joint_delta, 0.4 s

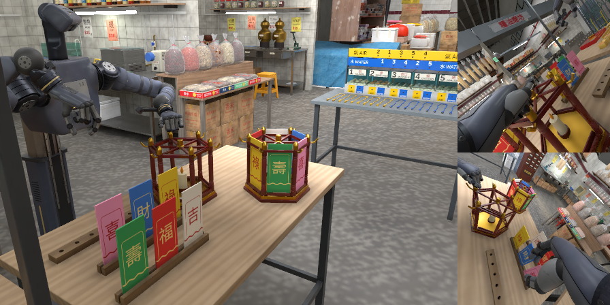R joints 131 85 -107 117 102 -73 4, 443 -347 351, 0 0 -100, 87 49 0, 31, tips 15 24 124, 23 70 125, 6 70 126, -10 40 66, -21 40 59. L joints 49 59 -66 130 25 -29 44, 485 70 202, 40 -40 -82, -57 60 -57, 0, tips 55 -100 78, 23 -47 57, 5 -45 54, -12 -42 46, -29 -45 52. Torso joints 729. Base. Camera 1205 -1152 652, -34 87 -34, 93 36 -1

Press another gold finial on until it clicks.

R502500501499502498500500t500499500m500500500r500500500l500500500 L516491502509518473501500t500500500i500499499m500498499r499499500l500500499 T499 B500500500
